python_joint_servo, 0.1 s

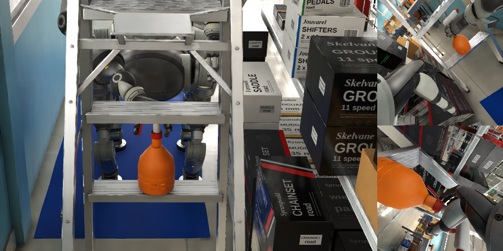R joints 54 11 -42 74 -32 -2 -29, 741 14 539, 94 -6 -34, 6 100 0, 70, tips 13 -3 104, 17 79 105, 4 80 105, -11 78 102, -23 79 90. L joints 6 22 -10 139 -4 -64 25, 470 188 604, 0 0 -100, -100 0 0, 81, tips 13 10 103, 18 -89 104, 3 -89 105, -11 -90 102, -24 -88 86. Torso joints 71. Camera 2254 34 1327, -89 5 -45, 4 100 3
right.servo_j([0.948, 0.193, -0.735, 1.288, -0.553, -0.036, -0.506])
right.gripper.move(0.070)
right.move_thumb(0.013, -0.003, 0.104)
right.move_index(0.017, 0.079, 0.105)
right.move_middle(0.004, 0.080, 0.105)
right.move_ring(-0.011, 0.078, 0.102)
right.move_little(-0.023, 0.079, 0.090)
left.servo_j([0.106, 0.377, -0.167, 2.418, -0.065, -1.111, 0.435])
left.gripper.move(0.081)
left.move_thumb(0.013, 0.010, 0.103)
left.move_index(0.018, -0.089, 0.104)
left.move_middle(0.003, -0.089, 0.105)
left.move_ring(-0.011, -0.090, 0.102)
left.move_little(-0.024, -0.088, 0.086)
torso.move(0.071)

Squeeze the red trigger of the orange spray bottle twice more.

right.servo_j([0.950, 0.187, -0.737, 1.288, -0.555, -0.041, -0.507])
right.gripper.move(0.060)
right.move_index(0.017, 0.068, 0.105)
right.move_middle(0.004, 0.069, 0.105)
right.move_ring(-0.011, 0.067, 0.102)
right.move_little(-0.023, 0.069, 0.092)
